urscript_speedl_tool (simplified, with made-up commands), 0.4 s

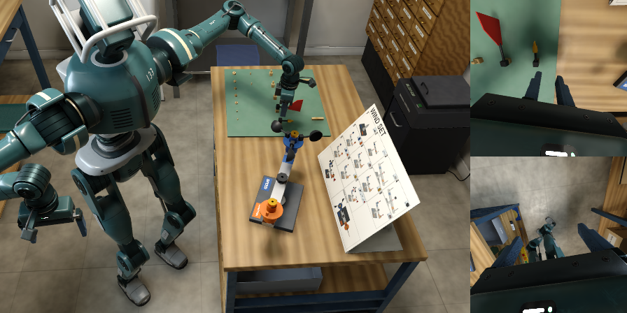R -406 917 561, 0 100 -1, -98 -1 -19, 110. L 227 1061 1218, -3 100 0, -16 -1 -99, 28. Base. Camera 1182, 3 74 67, 100 -4 0

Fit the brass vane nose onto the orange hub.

right: speedl(in_tool([0.000, 0.000, 0.000, 0.00, 0.00, 0.00]), a=5)
right: rq_move(0)
left: speedl(in_tool([-0.005, -0.070, 0.070, -0.02, 0.00, -0.47]), a=5)
left: rq_move(189)
set_base([0.000, 0.000, 0.000])
